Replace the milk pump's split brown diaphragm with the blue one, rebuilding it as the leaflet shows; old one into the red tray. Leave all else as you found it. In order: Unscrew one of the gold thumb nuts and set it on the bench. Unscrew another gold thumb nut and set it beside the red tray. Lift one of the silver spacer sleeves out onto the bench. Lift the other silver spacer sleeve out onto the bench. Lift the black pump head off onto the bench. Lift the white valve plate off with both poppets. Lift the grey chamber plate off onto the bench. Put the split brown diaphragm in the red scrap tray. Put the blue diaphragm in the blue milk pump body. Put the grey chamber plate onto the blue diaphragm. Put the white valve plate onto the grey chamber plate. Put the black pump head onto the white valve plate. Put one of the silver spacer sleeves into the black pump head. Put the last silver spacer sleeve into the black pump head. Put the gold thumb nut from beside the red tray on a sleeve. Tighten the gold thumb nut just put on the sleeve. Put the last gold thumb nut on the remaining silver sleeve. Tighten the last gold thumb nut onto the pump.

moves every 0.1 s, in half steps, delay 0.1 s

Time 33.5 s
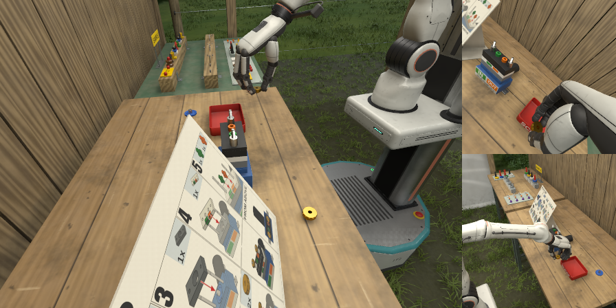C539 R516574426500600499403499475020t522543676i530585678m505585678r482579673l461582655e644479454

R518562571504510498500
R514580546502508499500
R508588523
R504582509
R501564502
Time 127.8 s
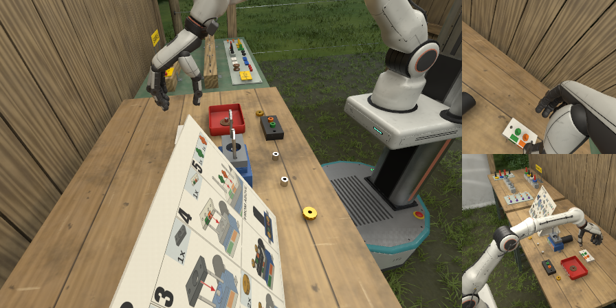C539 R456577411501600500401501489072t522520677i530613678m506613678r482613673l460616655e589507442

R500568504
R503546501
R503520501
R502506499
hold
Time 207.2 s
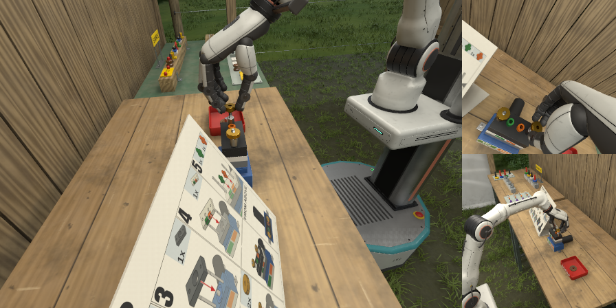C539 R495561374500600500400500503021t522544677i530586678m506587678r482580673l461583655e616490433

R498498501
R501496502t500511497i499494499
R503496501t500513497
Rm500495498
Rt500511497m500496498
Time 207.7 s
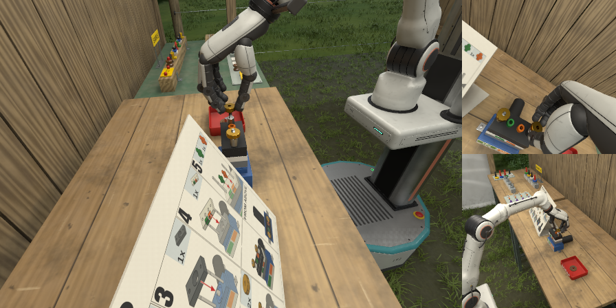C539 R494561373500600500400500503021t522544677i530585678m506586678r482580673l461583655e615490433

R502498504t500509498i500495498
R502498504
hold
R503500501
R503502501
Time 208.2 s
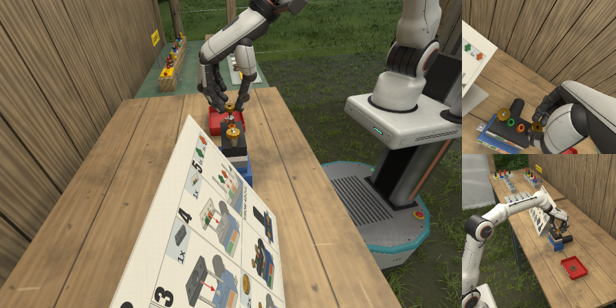C539 R494561374500600500400500503021t522544677i530585678m506586678r482580673l461583655e616490433

R503506501
R503508503
R503508503
R503504503
hold
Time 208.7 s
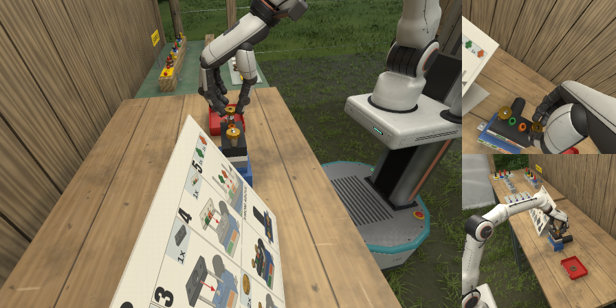C539 R495563373500600500400500503021t522544677i530585678m505586678r482580673l461583655e616490433

R501498502
R501498502
hold
Rt500507498i500496499m500497499
Rt500502500i500499500m500499500
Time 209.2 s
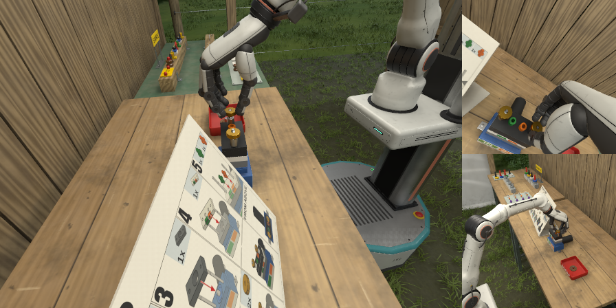C539 R495564373500600500400500503021t522544677i530586678m505587678r482580673l461583655e616490432

Rt500499500i500501500m500501500r500501500l500501500
Rt500499500i500501500m500501500r500502500l500502500
Rt500498500i500502500m500502500r500503500l500503500
Rt500498500i500502500m500502500r500503500l500503500
Rt500495500i500506500m500506500r500507500l500507500
Rt500497500r500512500l500512500
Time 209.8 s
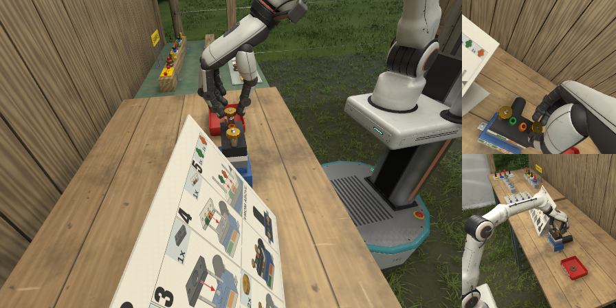C539 R495564373500600500400500503026t522541677i530588678m505589679r482583673l461586655e616490432

hold
hold
hold
hold
R500498500t500502500i499499500m500498500r500499500l500499500
R492500488
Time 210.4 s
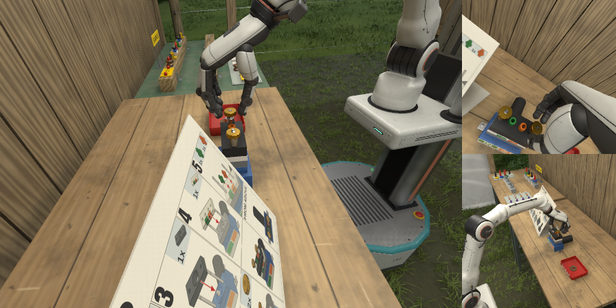C539 R495564373500600500400500503035t522538677i530593678m505594679r482595673l461598655e616490432

R487502471i500499500
R493502446r500499500
R511500436500500500500
R536498488
R552498553
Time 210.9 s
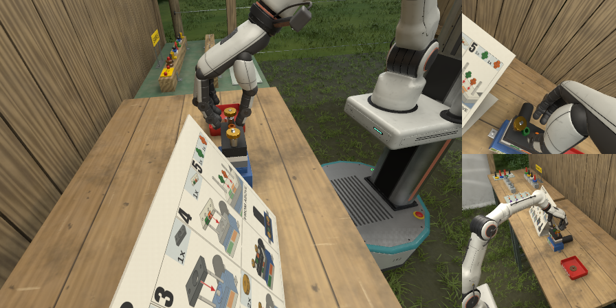C539 R494565362500600500400500503031t522540677i530593678m505593679r482593673l461597655e611494426

R535494598
R506500607m500496498r500491498
R463504578m500485495r500497499
R431504533i497487498
R450500466i499496499m500499500r500501500
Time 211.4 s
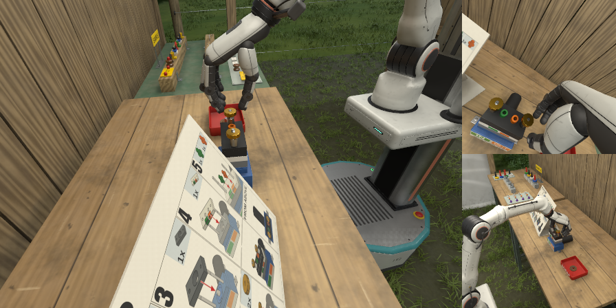C539 R494564381500600500400500503032t522540677i530593679m506592677r482593672l461597655e619487436

R489500417i500500499m500501501
R522498396i500501500
R534498404t519511500m500501500
R549500476t508509499
R558496555t501502500
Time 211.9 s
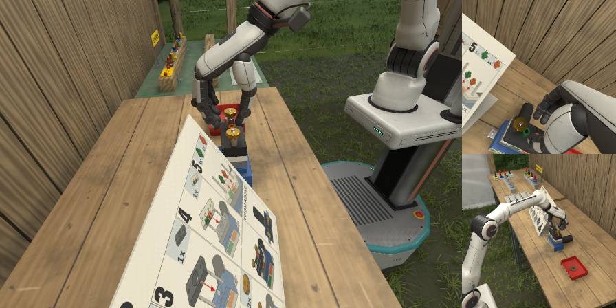C539 R494565361500600501400500503031t523540677i530593678m506593678r482594672l461597655e611495426

R536492600t498500500
R504500608r501490498
R463504578m500485496
R433504532i498488498r500499500
R450500466i500496499m500499500
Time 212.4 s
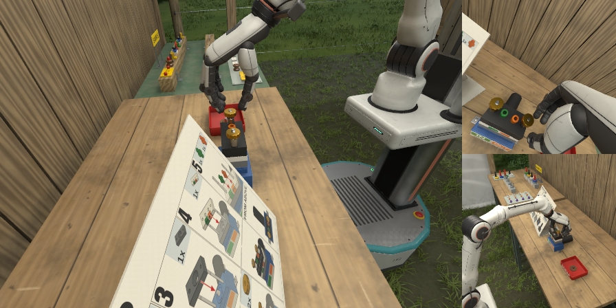C539 R494564381500600500400500503031t522541677i530593678m506592678r483592672l461597655e619487436

R490500419i501500500r500501500
R522496396m500501500
R535498401t520509500i500501500m500501500
R549500476t510510499
R559498553t501502500
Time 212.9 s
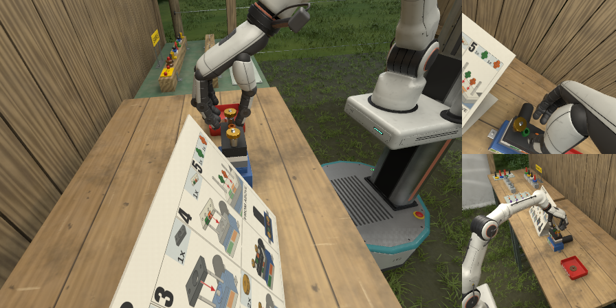C539 R494565361500600501400500503031t523540677i530592678m506593678r482593672l461597655e611495426

R535492598
R505498609t498499500r500490498
R463502580m499485496
R434504534i498489498r500499500
R451502463m500499500r500501500
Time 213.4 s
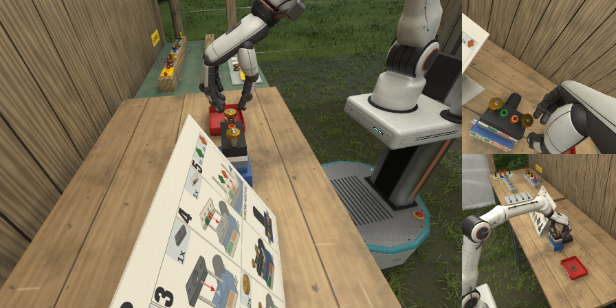C539 R494564381500600500400500503031t522540677i530593678m505592677r482592672l461597655e618487436

R489500417m500501501
R522496396i500501500
R537498400t520509501i500501500
R549500476t510510499
R558498555t501502500
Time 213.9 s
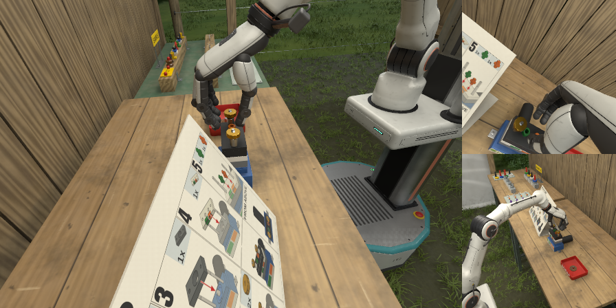C539 R494565361500600501400500503032t523540677i530593678m505592678r482593672l461597655e611495426

R536492600t498500500
R505498609r500491498
R463504578m500485496
R434504534i498488498m500495498
R451500463i500496500m500500499
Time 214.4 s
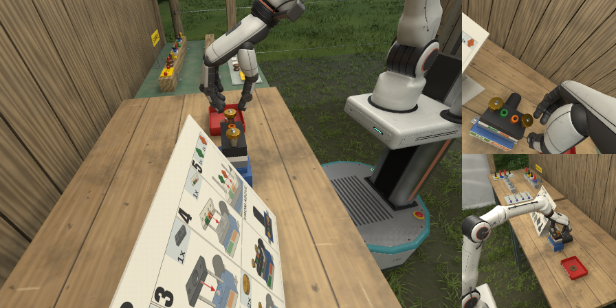C539 R493565381500600500400500503031t522541677i530594678m506592678r482593672l461597655e618487436

R489500417i500499500m500501500
R522496396i500501500
R537498400t521509501i500501500
R549498476t511511499
R559498553t502502499
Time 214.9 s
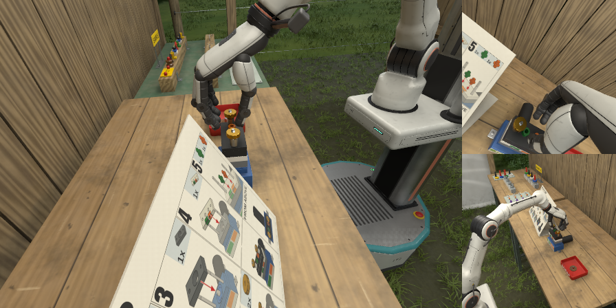C539 R494566361500600501400500503031t523540677i530592678m506592678r482593672l461597655e611495426

R536492600t498499500
R506500607
R463504578m499485496
R435504531t499500500i498488498m500495499
R450500466i500496499m501500500
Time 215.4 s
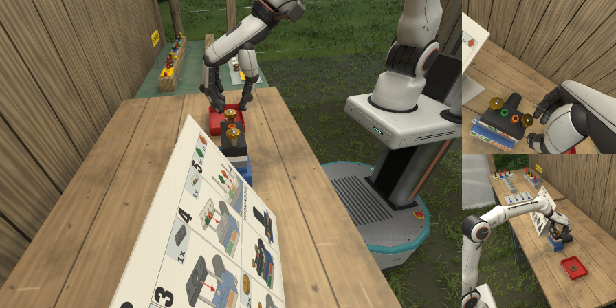C539 R493565381500600500400500503031t522540677i530594678m505592677r482593672l461597655e618487436

R491500416i500499500m500501501
R522496396i500501500
R535498401t520510500m500501500
R549498476
R558498555t501502500
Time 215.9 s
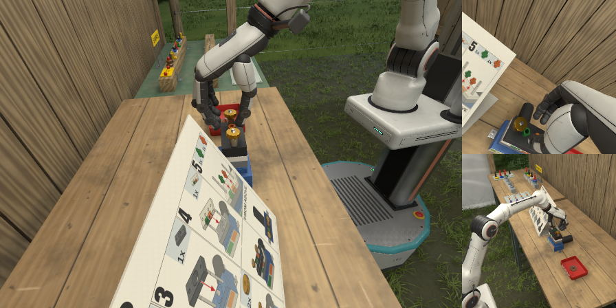C539 R494566361500600501400500503031t522540676i530592678m506592678r482593672l461597655e611495426

R536492600
R506500607t498499500
R462504576m499485496
R434506534i498488498
R451502465m500499500
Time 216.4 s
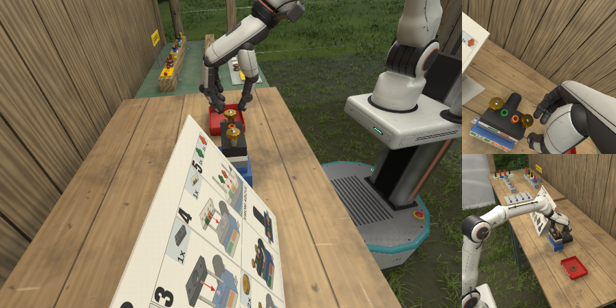C539 R493565381500600500400500503031t521540676i530594678m506592678r482593672l461597655e618487436

R489500417i500499500
R522496396i500501500m500501500
R538498400t520504502m500501500
R553500461t530514502
R557502549t506504500
